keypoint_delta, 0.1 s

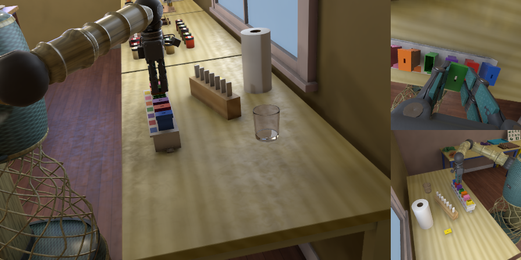R -161 436 1211, 0 100 -1, 7 -1 -100, 30. Camera 604, -5 45 89, 99 11 0

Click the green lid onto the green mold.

R491503547497500490501501510
